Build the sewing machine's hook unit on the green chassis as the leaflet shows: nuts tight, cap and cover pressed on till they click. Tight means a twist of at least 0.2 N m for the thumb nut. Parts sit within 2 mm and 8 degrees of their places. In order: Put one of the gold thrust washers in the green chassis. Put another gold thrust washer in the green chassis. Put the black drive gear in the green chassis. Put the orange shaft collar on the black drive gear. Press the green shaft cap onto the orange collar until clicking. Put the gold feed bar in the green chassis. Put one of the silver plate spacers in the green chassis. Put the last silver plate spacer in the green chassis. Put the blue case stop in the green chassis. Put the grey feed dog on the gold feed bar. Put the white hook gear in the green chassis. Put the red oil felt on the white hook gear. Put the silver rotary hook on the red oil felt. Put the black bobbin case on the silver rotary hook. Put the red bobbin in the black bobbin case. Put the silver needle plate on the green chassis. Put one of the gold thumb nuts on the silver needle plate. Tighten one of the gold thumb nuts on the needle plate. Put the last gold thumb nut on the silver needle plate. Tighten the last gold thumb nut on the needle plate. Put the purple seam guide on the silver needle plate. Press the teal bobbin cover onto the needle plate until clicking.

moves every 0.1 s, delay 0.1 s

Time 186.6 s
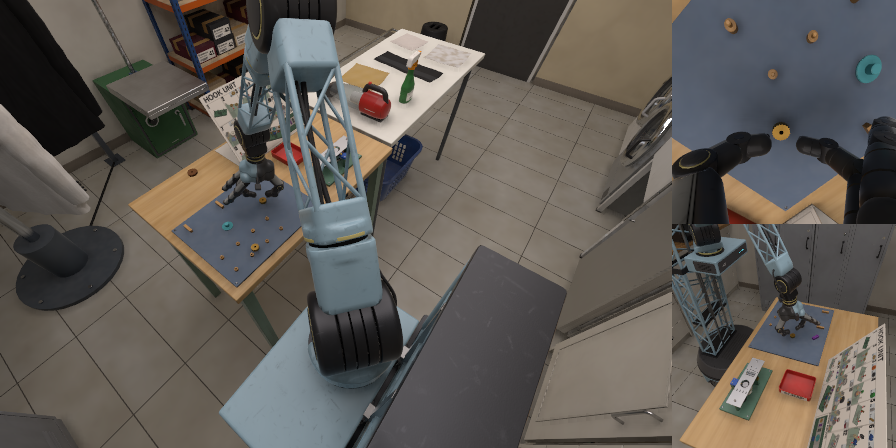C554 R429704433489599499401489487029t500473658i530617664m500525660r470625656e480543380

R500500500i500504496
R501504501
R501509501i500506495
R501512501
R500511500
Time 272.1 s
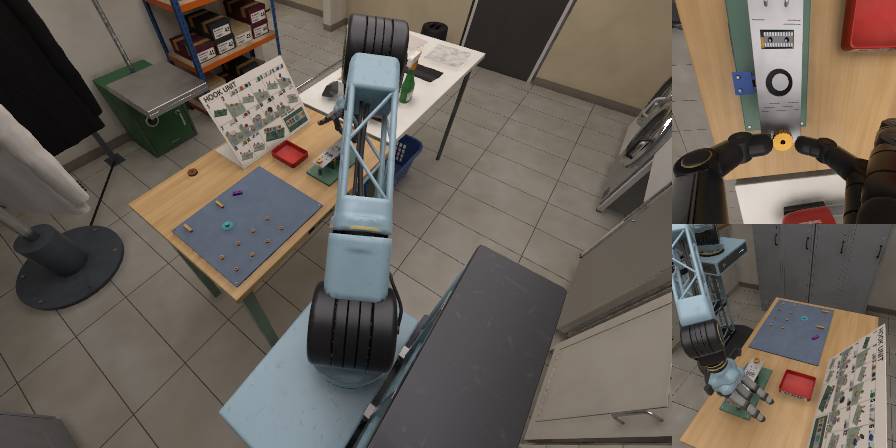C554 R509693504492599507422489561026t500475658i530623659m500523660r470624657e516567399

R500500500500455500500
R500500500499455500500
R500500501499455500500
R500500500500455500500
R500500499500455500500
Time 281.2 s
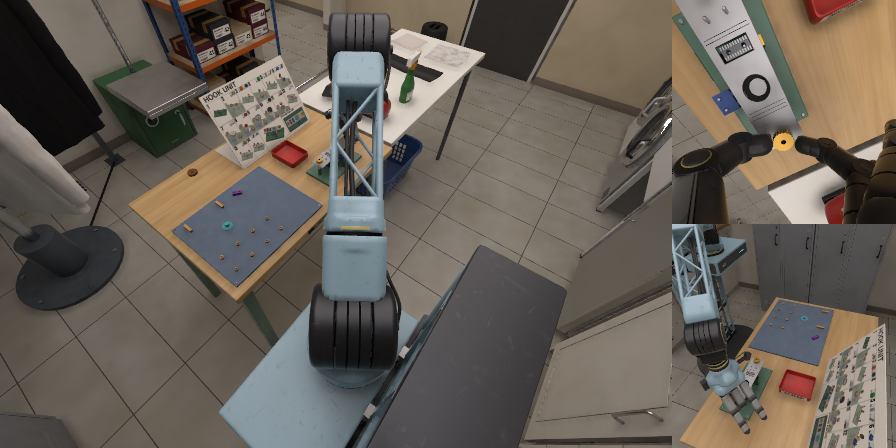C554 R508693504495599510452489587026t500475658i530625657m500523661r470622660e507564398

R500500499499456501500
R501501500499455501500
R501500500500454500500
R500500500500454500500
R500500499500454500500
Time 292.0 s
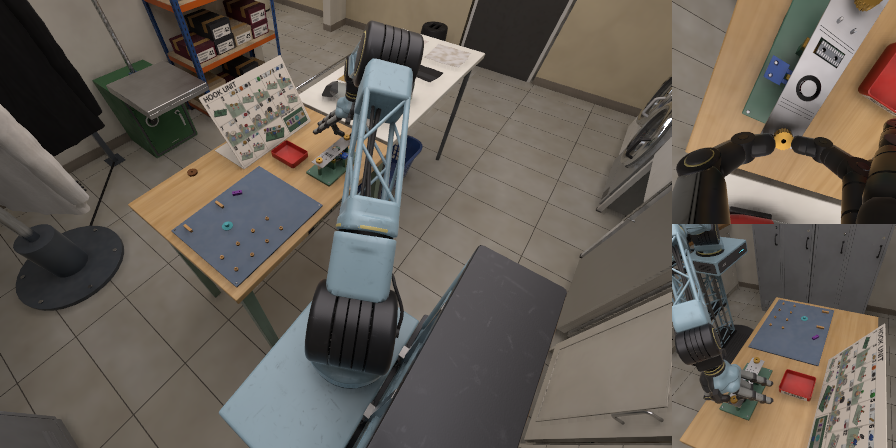C554 R509694504490599503403490522019t500478658i530624658m500519660r470619662e522570400

R500500499500509500500i500492506m500472482r500494504
R500500499500527500500t500517490i500492506r500497502
R500500499500541500500i500492506r500499500
R499500500500545500500i500492505
R499500500500545500500i500493505r500502498
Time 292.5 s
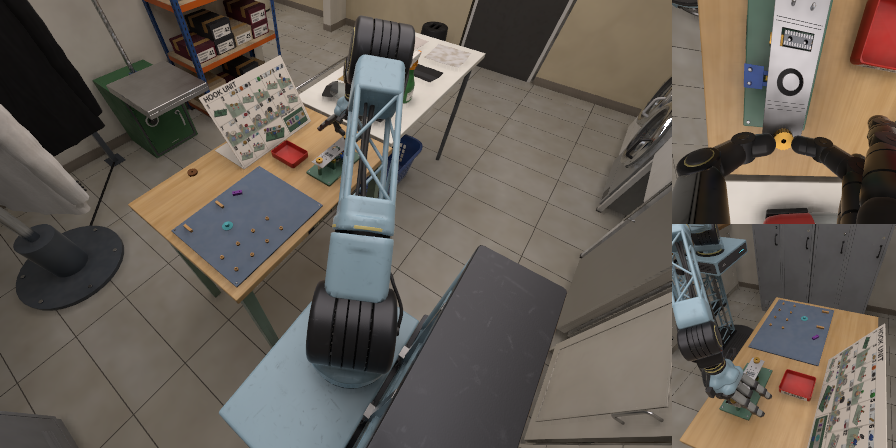C554 R509694504492599507421489561018t500478658i530611668m500519660r470605672e518568399

R499500500500545500500
R500500500500545500500i500496502
R500500500500545500500i500501499
R500500500500544500500i500502499
R500500500500544499500i500498501
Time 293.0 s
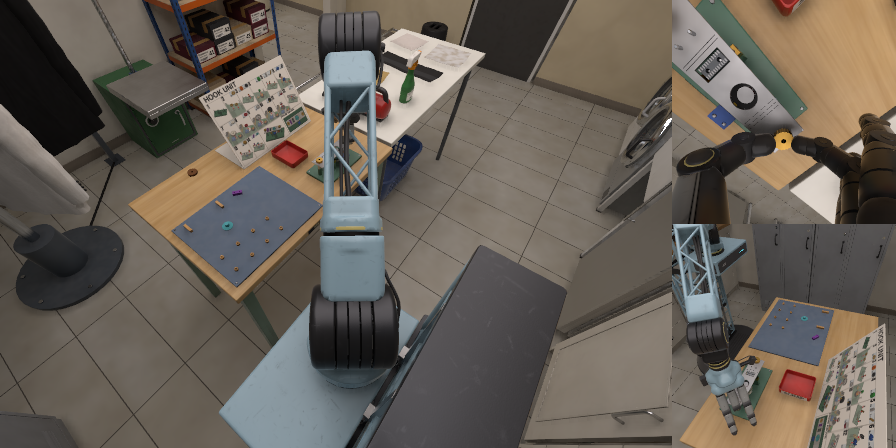C554 R509693504499599511493489599018t500478658i530605672m500519661r470602674e503564398

R500500500500544499500i500497502
R500500500500545500500i500499500r500506496
R500500500500545500500i500499500
R500500500500544499500
R500500500501544499500i500496502
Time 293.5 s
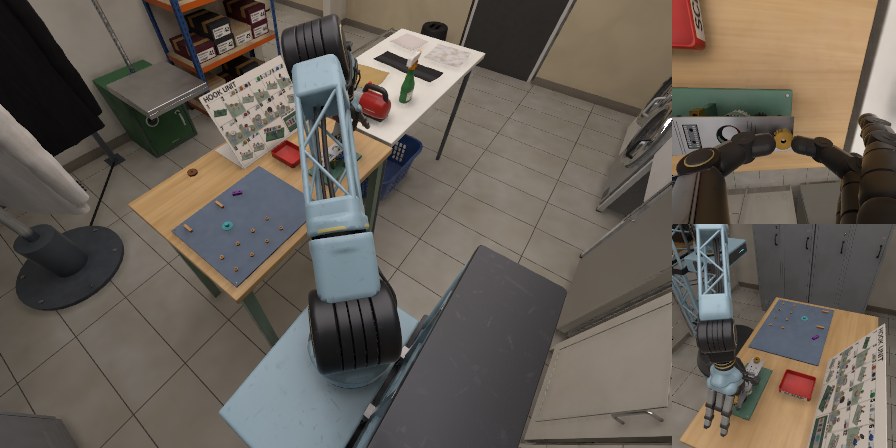C554 R509693504507599508569490571018t500478658i530603673m500519661r470603674e488568399

R501500500501544500500i500495502
R501500500500545500500
R501500500500545499500i500496502m500472481
R501500500500544499500i500496502
R501500500500544500500
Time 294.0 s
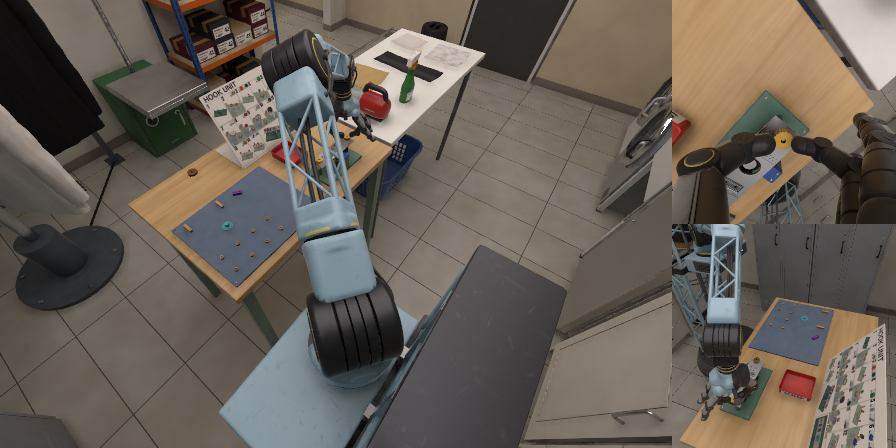C554 R509693504511599500599489497018t500478658i530597675m500519661r470603673e478576401

R501500500500544500500
R501500500500544499500
R501500500500545499500
R501500500501545500500
R501500499501545500500
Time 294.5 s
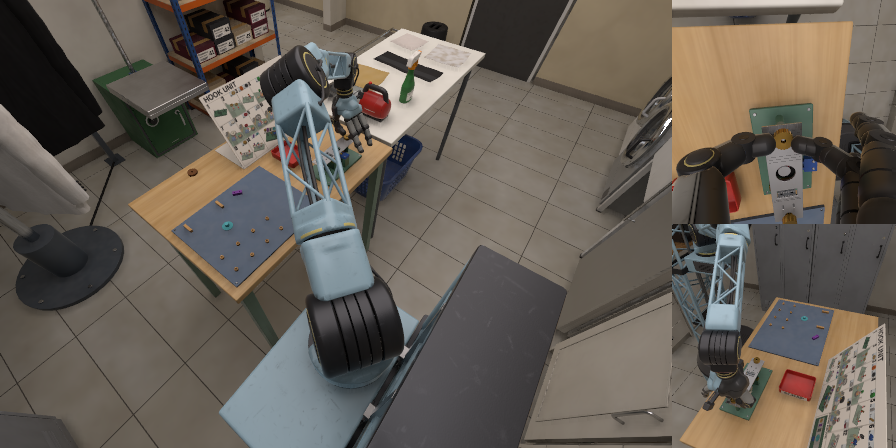C554 R509693504507599493564490424018t500478658i530595676m500519661r470603673e475585404

R501500499500545500500
R501500500499535500500
R500500500500517500500
hold
hold
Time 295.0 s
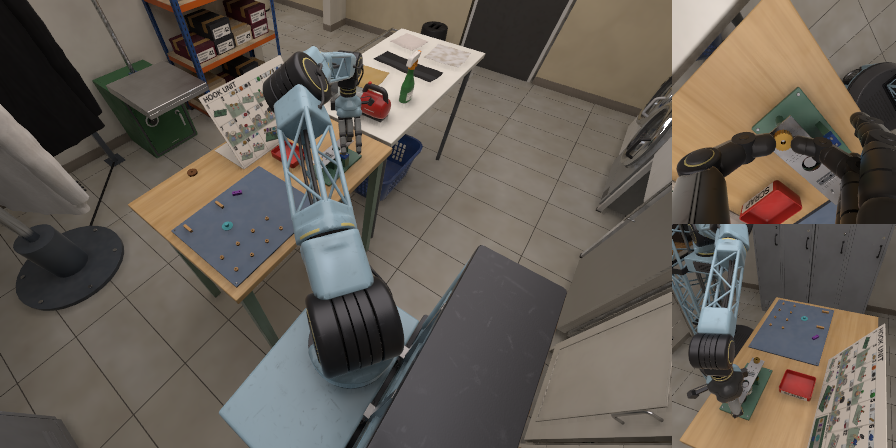C554 R509693504501600491513491401017t500478658i530595676m500518661r470603673e476589405

R499500499499515500500
R499500499500528500500
R499500499500522500500
hold
hold
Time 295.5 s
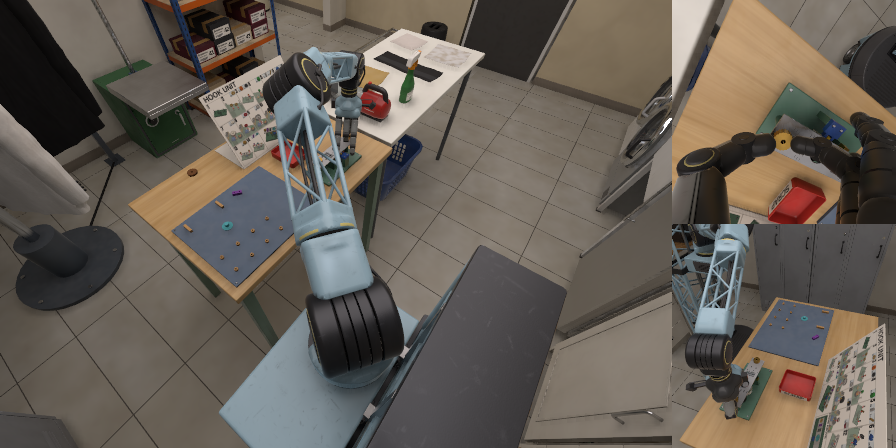C554 R509693504499600491486491401017t500478658i530595676m500518661r470603673e476589405

hold
Rt500509496m500485492r500503498
Rt500501500m500499500r500501500
R499500500t500499500m500501500
hold
Rt500498500m500502500r500501500
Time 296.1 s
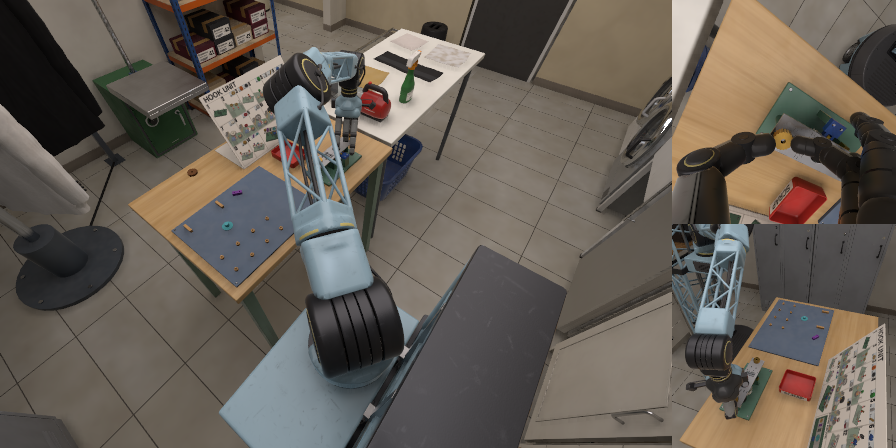C554 R509693504499600491486490401018t500478658i530595676m500518661r470603674e476589406

Rt500498500i500502499m500502500
Rt500496500i500504498m500505500r500502499
Rt500497500i500513493r500509494
Rt500499500i500518489m500502500r500512492
Ri500518488m500500499r500515488
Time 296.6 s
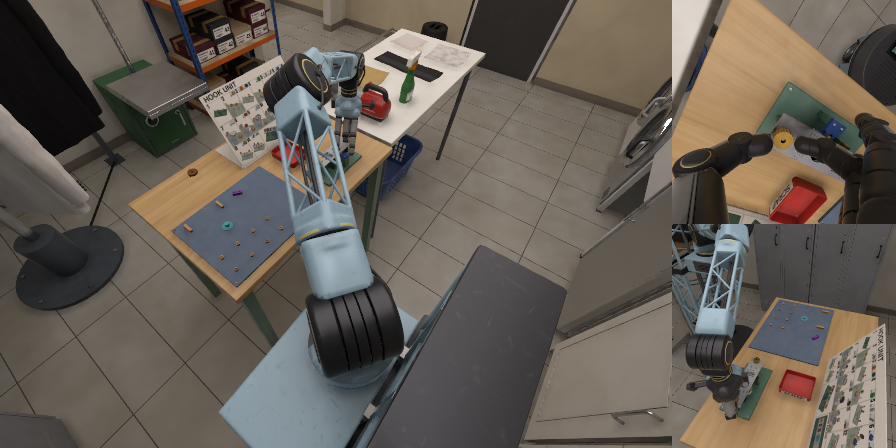C554 R509694504499600490486490401026t500474658i530603672m500523661r470609670e476589406

R500500500500490500500i500515490r500510492
R500500500500472500500i500510493r500509493e497500499
R500500500500459499500i500507495r500509492
R500500499500455499500i500503497
R501499500500456500500
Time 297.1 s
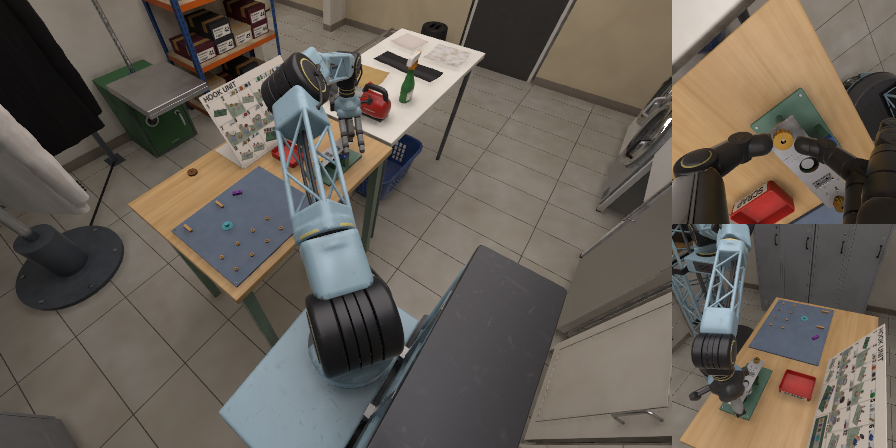C554 R509694504504600491530490405025t500474658i530623659m500523660r470622660e475589405

R501500500500457500500r500502498
R500500500500457500500i500501499
R499499499500456500500
R500499499500456500500
R500500500500456500500
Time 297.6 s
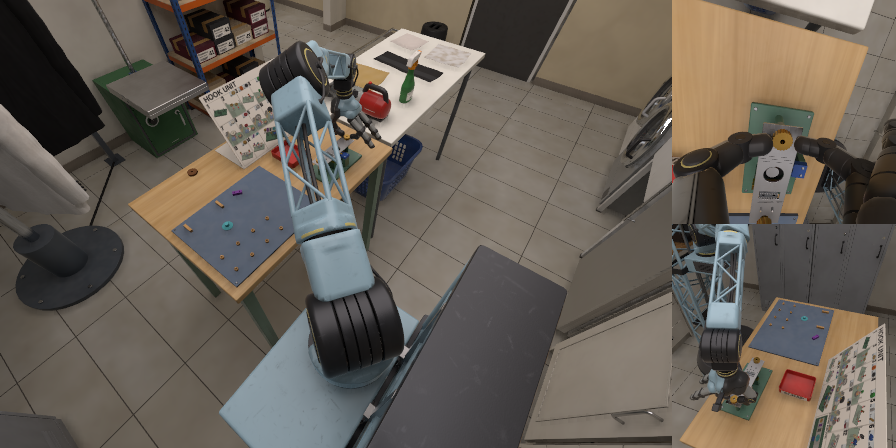C554 R509694504509599496590490457025t500474658i530624657m500523660r470624657e475582403

R499500500500457500500
R499499500501457500500
R500499499501457500500
R500499499500458500500
R499500500500471500500
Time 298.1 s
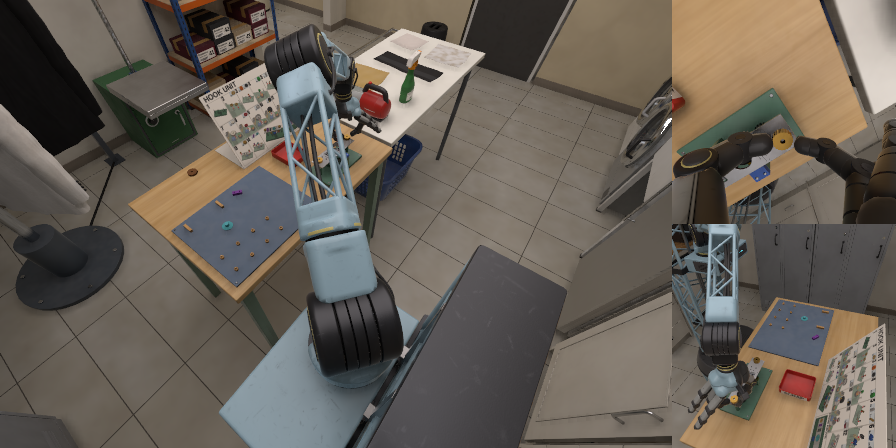C554 R509694504510599505593489536025t500474658i530624657m500523660r470624657e480573400

R500500500500488500500
hold
hold
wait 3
Rt500502500m500499500
Rt500505500m500495500
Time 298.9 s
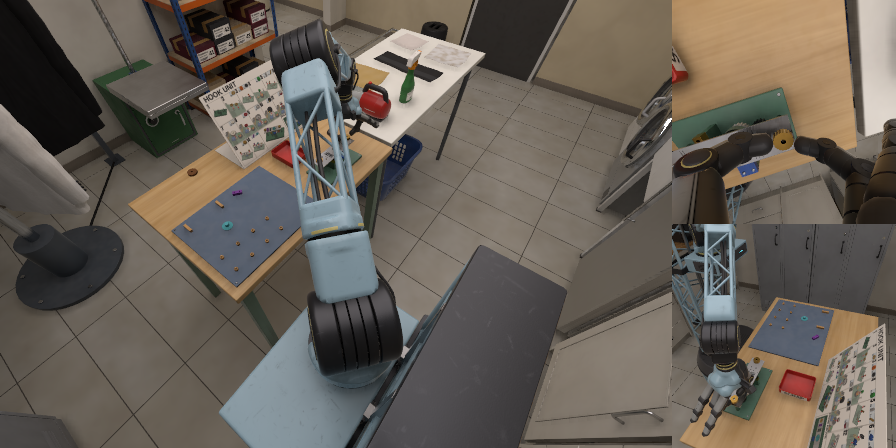C554 R509694504509599506584489553025t500474658i530624657m500523660r470624657e483571400

Rt500505500
Rt500501500m500495500
Rm500499500
Rt500502498i500498502m500495497r500498502
R500500500500503500500t500504498i500496504m500495497r500496504
R500500500500519500500i500495504m500495498r500495505
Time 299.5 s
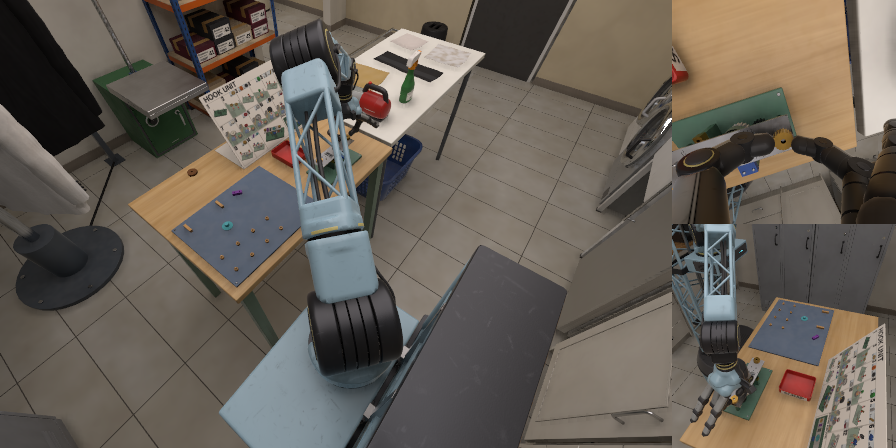C554 R509694504509599506584489553019t500477658i530624657m500519660r470624657e483571400

R500500499500535500500i500497503r500495504
R500500500500543500500i500498501m500494497r500498501
R500500500500545500500t500504498i500497502m500493497r500499500
R500500501500545500500t500505498m500492496r500497502
R501500500500544499500i500496503m500491496r500496504
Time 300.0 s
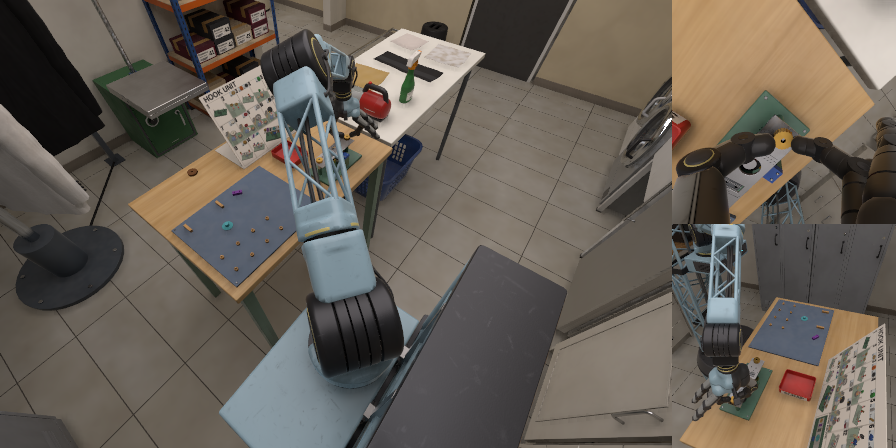C554 R509693504510599500599490496019t500477658i530618662m500519660r470619662e477577401

R501501500500544499500t500506497i500496503m500490495r500495504
R501501500500544500500
R501501500500544500500t500507497i500497502m500489494r500499500
R501501500500544500500t500508497i500497502m500487494r500498501
R500501499500545500500e496515504
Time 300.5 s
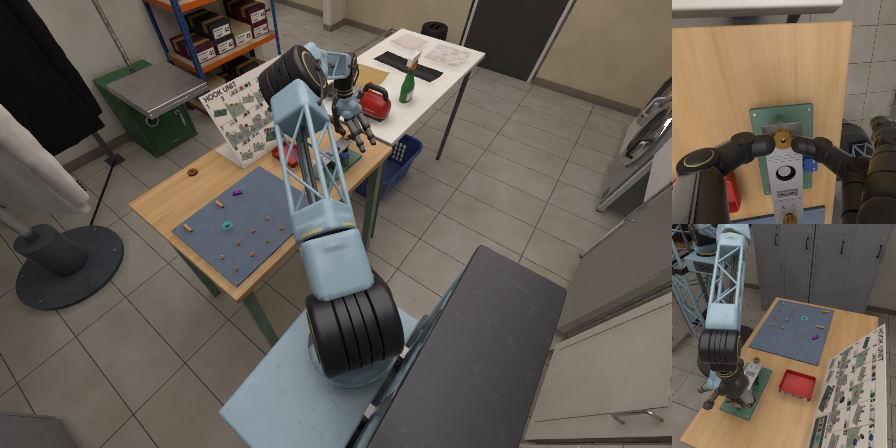C554 R509693504507600493564490424018t500477658i530614666m500519661r470613666e475585404

R501500499500542500500t500508496i500497502m500486492r500497502e489520504
R501501500500526500500
Rt500510495i500497502m500484491r500497502
hold
Ri500497502m500483490r500497502
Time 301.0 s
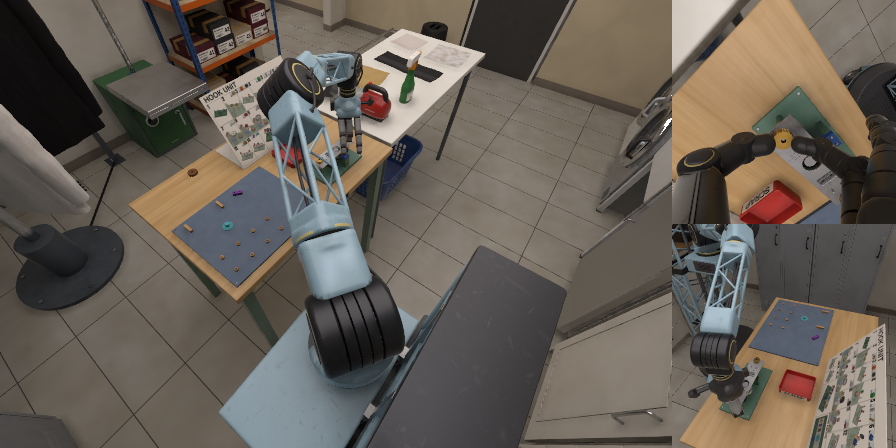C554 R508694504502600491513491401018t500478658i530610668m500519661r470610668e472592405

R501501499500501500500t500511495m500482489r500497502
R501501499500503500500
R501501499499506500500t500512494i500498501m500480488r500497501
R501501499499507500500i500497502r500498501e499506501
R501501499500508500500m500479487r500498501
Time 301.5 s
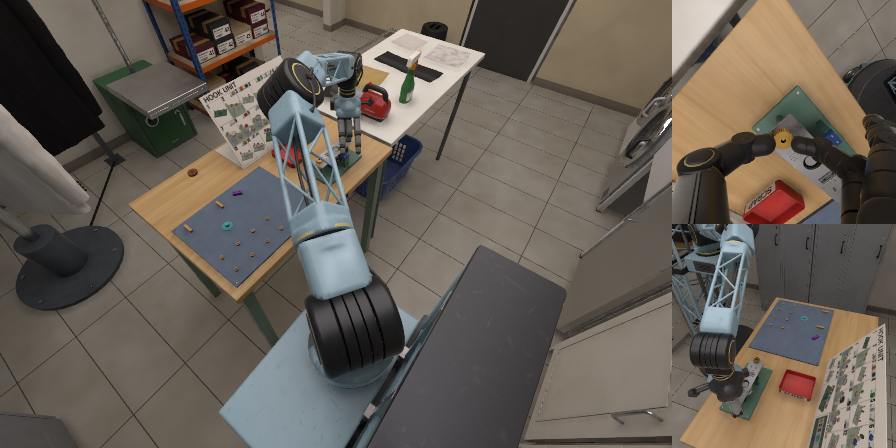C554 R509694504502600491509490401018t500478658i530607670m500519661r470606670e472592405

R501501499500508500500
R501501499500508500500t500513493i500497501m500478486r500498502
R501501500500508500500
R500501500500508500500t500514492i500497501m500477485r500497502
R500501500500507500500
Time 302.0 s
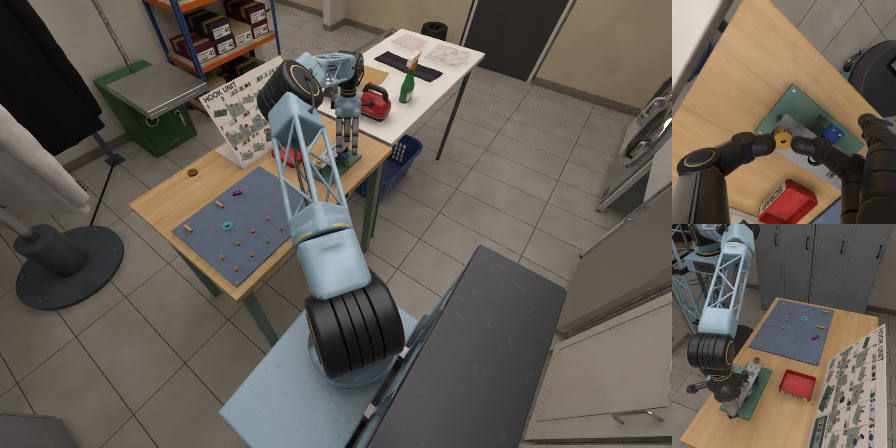C554 R509694504500600491495491401018t500478658i530602672m500518661r470604672e471593406

R500500500500507500500t500515492i500498501m500475484
hold
Rt500516492i500497502m500474483r500498501
hold
Rt500516491i500497502m500473481r500497501
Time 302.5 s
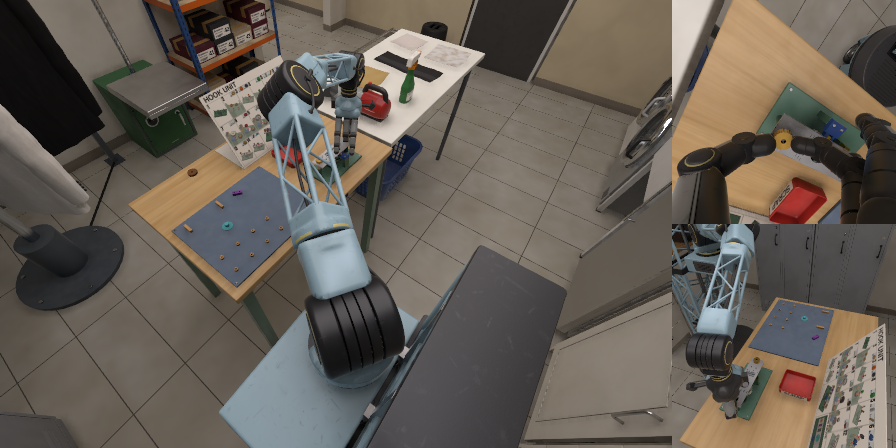C554 R509694504499600491487491401017t500478658i530600673m500518661r470601673e471593406

Rt500512494m500478487
Rt500504498i500501500m500492496r500501500
Rt500499500i500502499m500500501r500502499
Rm500501500
Rt500499500
Rt500498500m500502500
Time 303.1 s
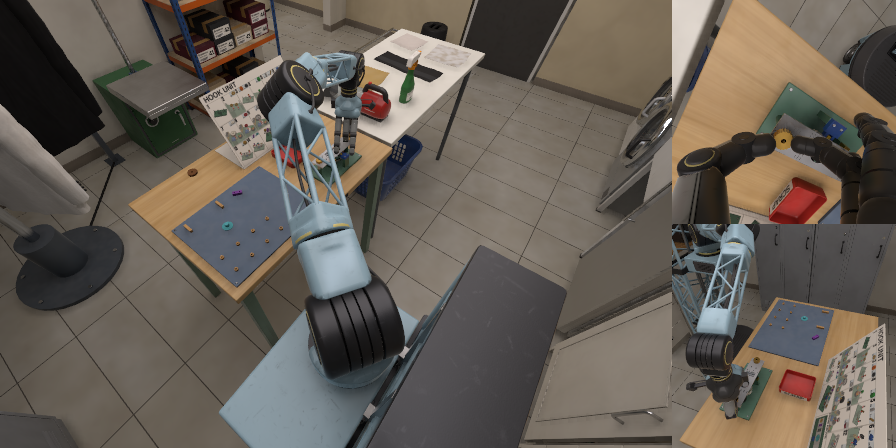C554 R509694504499600491487491401018t500478658i530599674m500519661r470600674e472593406

Rt500496500m500504500
Rt500495500m500504500
R500500499t500498500i500511493r500511494
Ri500516490m500501499r500516490
Ri500516490r500516489
Ri500512491r500513490
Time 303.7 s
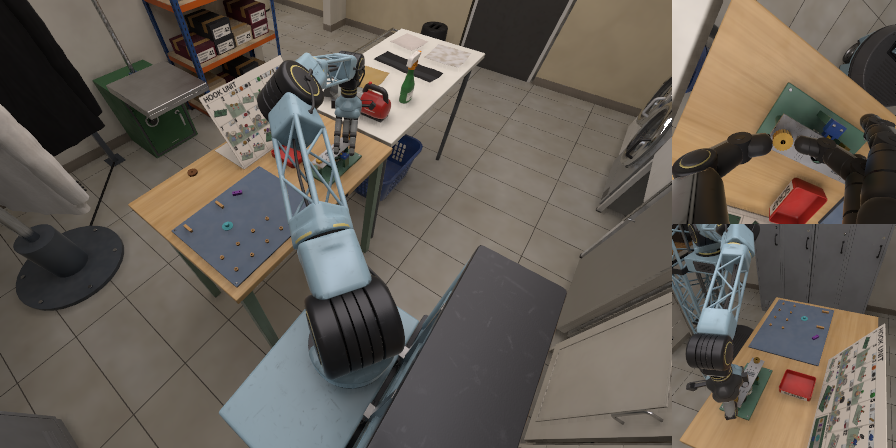C554 R509694504499600491486491401026t500474658i530608669m500523661r470609669e471593406

Ri500510492r500509493
Rr500506495
Ri500505496r500503497
R500498500t500499500m500502500
R498490499t500495500m500506500
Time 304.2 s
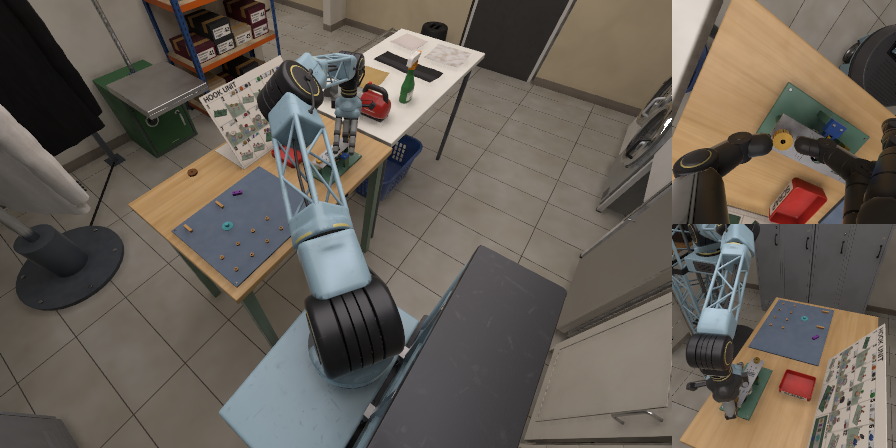C554 R509694504499600491486491401026t500474658i530623658m500523660r470623658e471593406

R493481496500498500500t500494500m500507500r500501499
R478481487500492500500
R461488478500486500500t500497500
R447494471501480500500
R442497467501475500500
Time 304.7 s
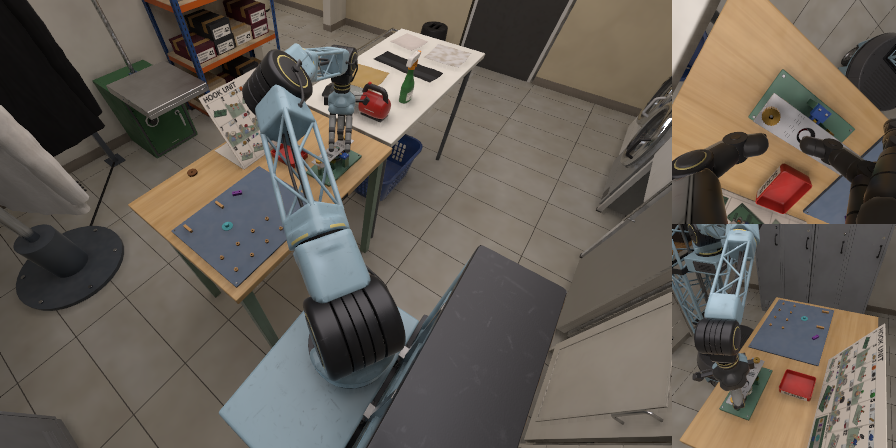C554 R500687499500600491497491400038t500469658i530624657m500530660r470624657e463585400

R440499465501471500500e455474466
R440500465501469500500
R440500465501467500500
R441499466501465500500
R441499466500464500500
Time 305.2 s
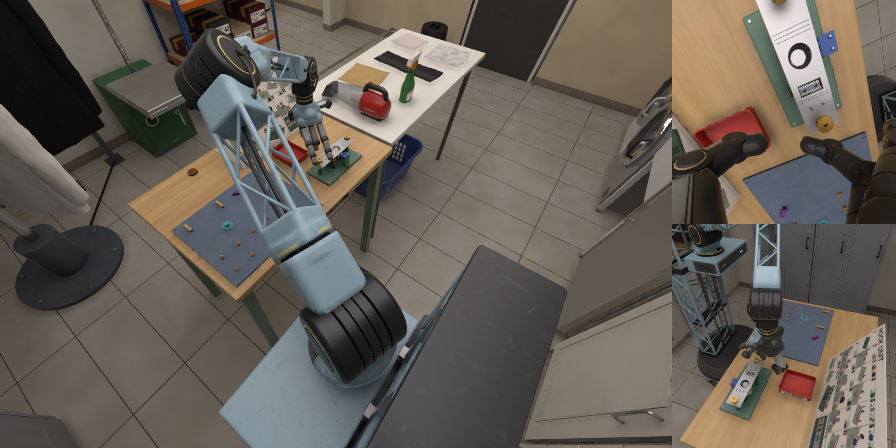C554 R469686481503600496549495413039t500468658i530624657m500530660r470624657e442568382

R440500466500464501500
R441500466500464502500
R442500466500465502500
R441501466500466502500
R441503466500467502500
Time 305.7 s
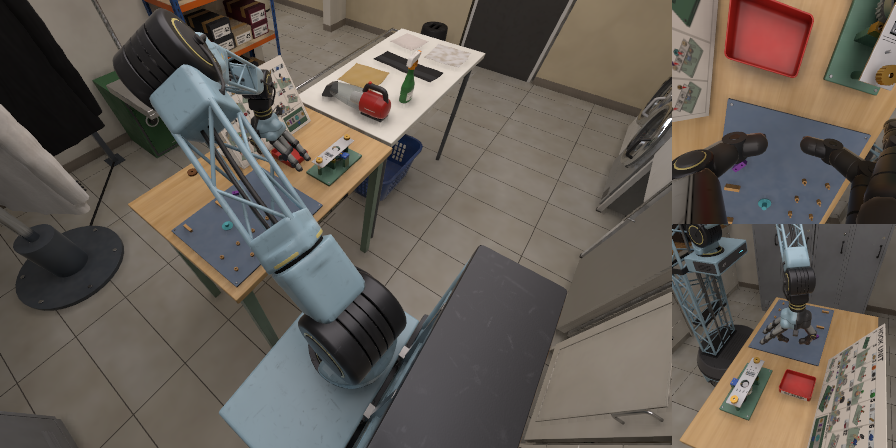C554 R437686463503600499593497463039t500468658i530624657m500530660r470624657e432556365

R443508467500470502500
R446516469500473501500
R456526475499478501500
R467532481499483501500
R483532490500489501500
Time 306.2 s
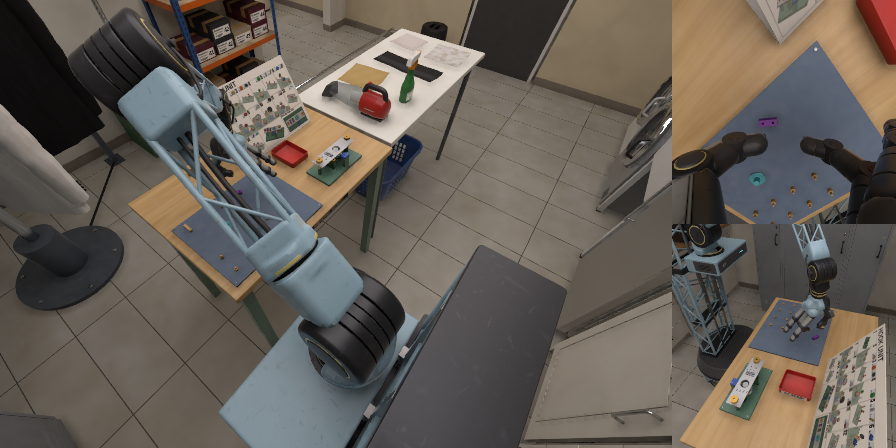C554 R407693447501600501599499517039t500468658i530624657m500530660r470624657e425554357

R492526496500494501500
R498515499500498501500
R500505500
hold
hold
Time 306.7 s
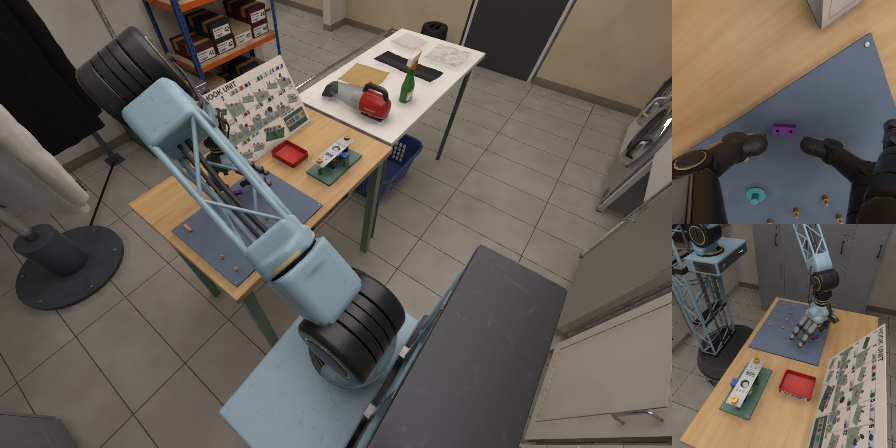C554 R402705444501600500596499528039t500468658i530624657m500530660r470624657e423559359

hold
hold
hold
R501500500
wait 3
R500505500
R500510500
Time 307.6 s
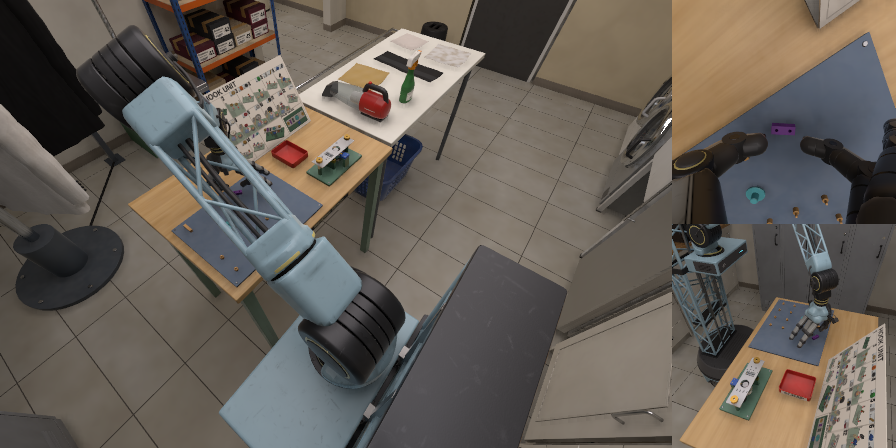C554 R403704444500600500596500528039t500468658i530624657m500530660r470624657e423559359

R500513501
R500512500
R500510500
R499506500
R500503500
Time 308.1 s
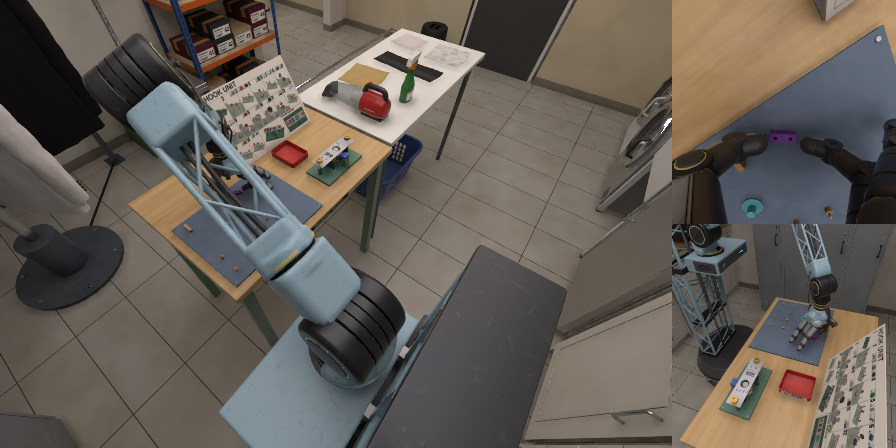C554 R403710444500600500596500527039t500468658i530624657m500530660r470624657e422563361

hold
R500500499
Rt500503500m500498500
Rt500507500m500495500
Rt500506500
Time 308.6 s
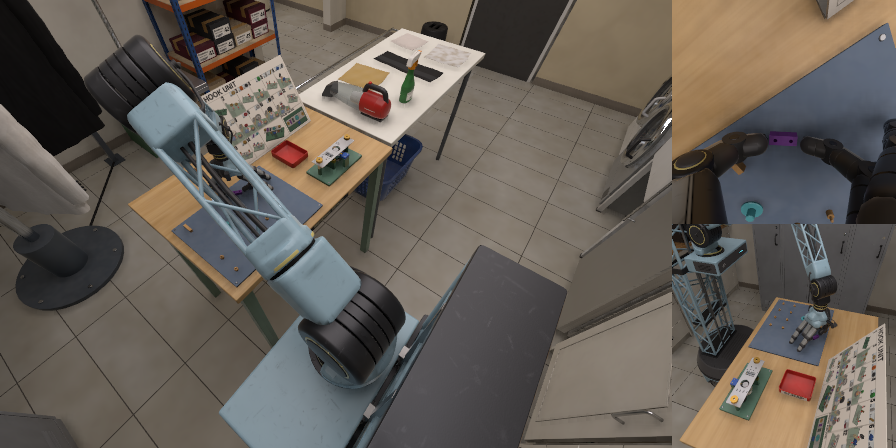C554 R403711444500600500596500527038t500469658i530624657m500530660r470624657e422563361

Rm500495500
Rt500502500m500495500
Rt500498499m500498499r500500501
Rt500500498i500495504m500496498r500497503
Rt500501498i500493506r500493506
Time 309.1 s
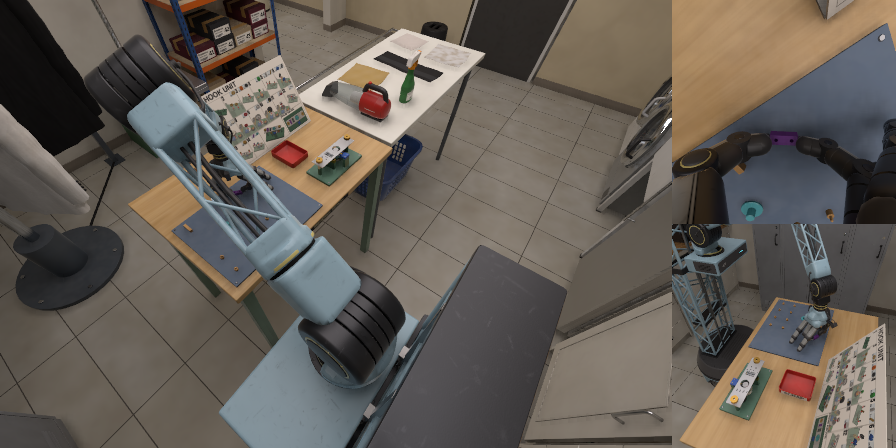C554 R402711444500600500596500528029t500473658i530624657m500524660r470625657e422563361

Rt500503499i500492506m500496499r500493506
Ri500492506r500492506
Ri500492506r500492506
Rt500504499i500492505r500492506
Ri500492505r500492505
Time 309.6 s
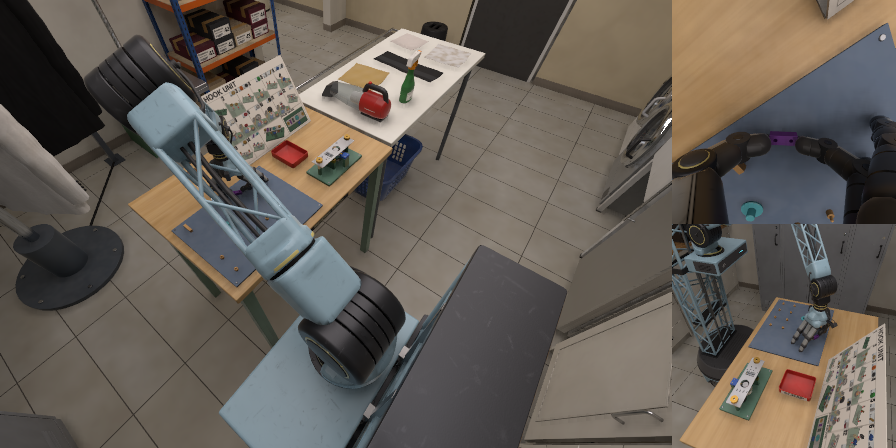C554 R402711444500600500596500528029t500472658i530612667m500524660r470613666e422563361

R500499500i500492505r500492505
R500491500
R500481500i500494503m500495498r500494503e501490493
R501468501500501500500e503483489
R505460502500503500500r500496502e507478487
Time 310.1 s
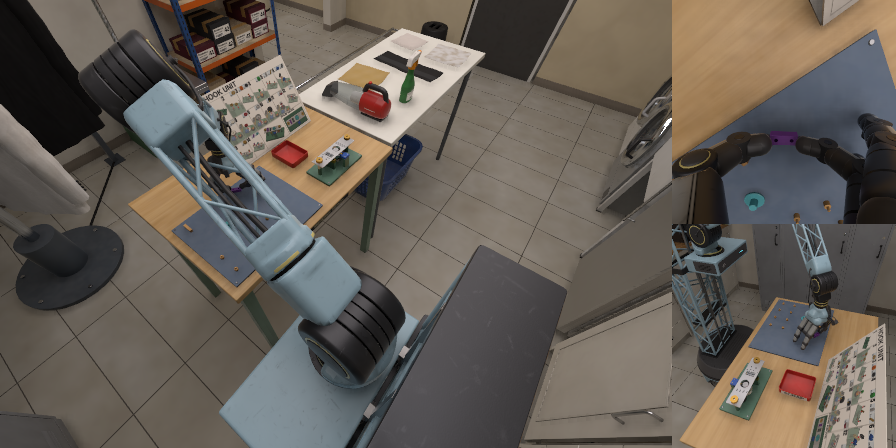C554 R402705444500600500596500527028t500473658i530601673m500524660r470603672e422561360

R519456507500508500500e513476490
R535458513500512500500e517477495
R548468519499516500500
R556480522499519500500
R561491523500521500500
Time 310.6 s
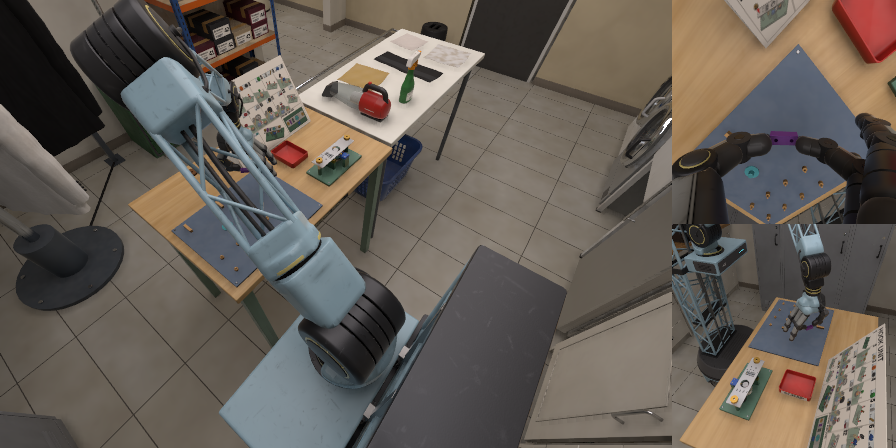C554 R419685450500600501600500507028t500473658i530600673m500524660r470600674e429549356

R562496523500521500500
R562499523500522499500
R562501523500522499500
R561500523500522499500
R562499523500521499500
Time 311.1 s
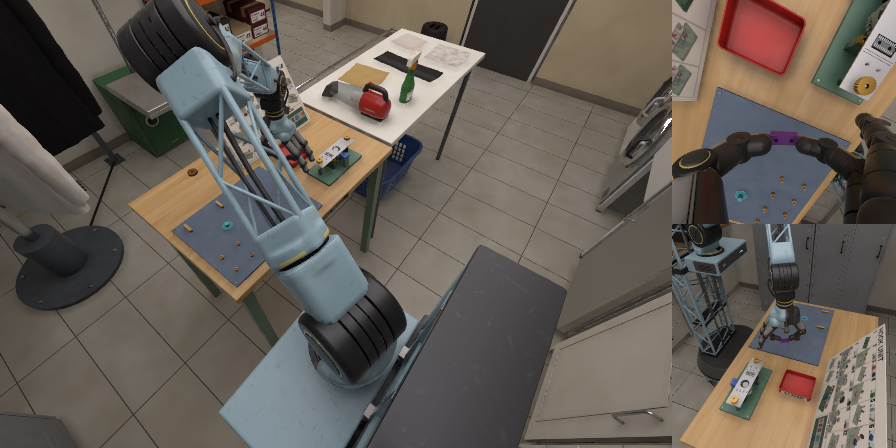C554 R452684462500600501594500467028t500473658i530600673m500524660r470600674e440549366

R560501523500519500500
R559502522501516500500
R551506519501513499500
R540510514501509499500
R522514508500505500500
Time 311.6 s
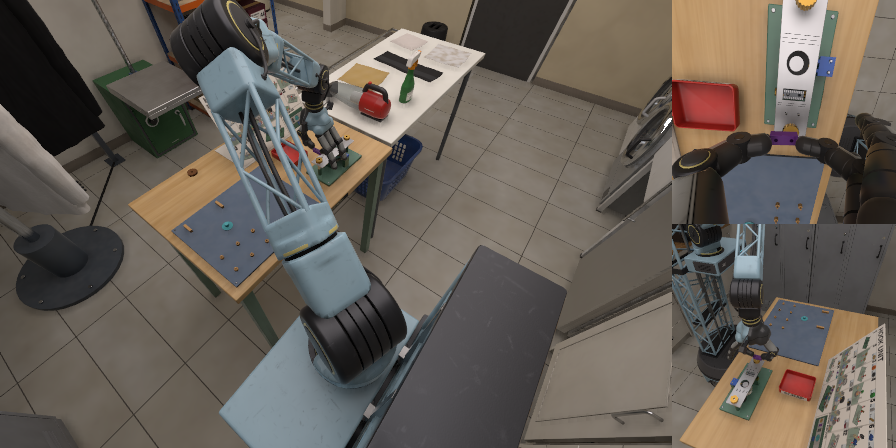C554 R482686473501600501580500440028t500473658i530600673m500524660r470600674e450555378

R509515503
R501511501
hold
hold
R500500499
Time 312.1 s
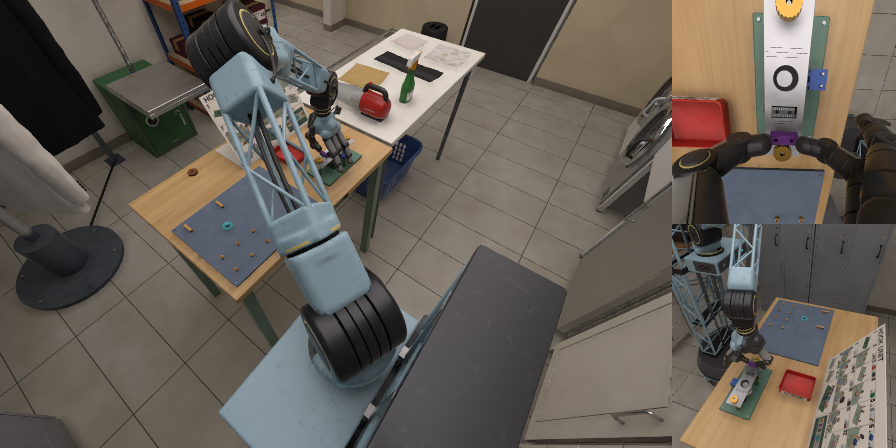C554 R486691475500600500578500437028t500473658i530600673m500524660r470600674e453559383

hold
hold
R499502500501500498500
R499504500501499497500
R498505500
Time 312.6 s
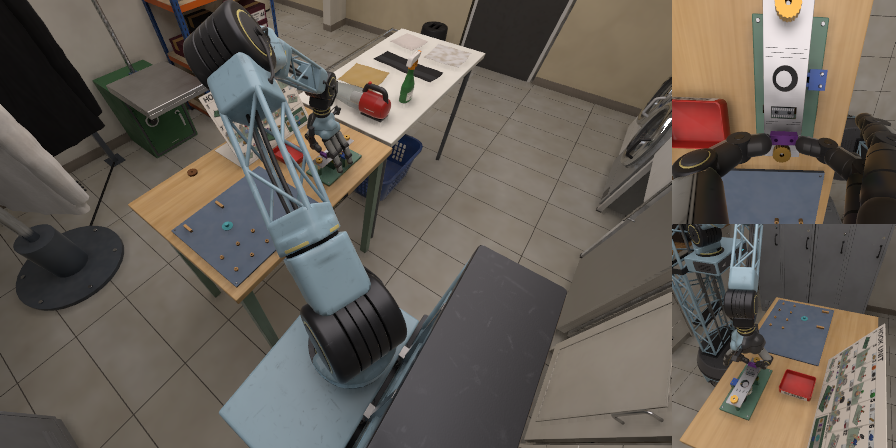C554 R486692475502600501578499438028t500473658i530600673m500524660r470600674e452559383

R500503500500500499500
R500503500
R499502500
R500503500
R500503500
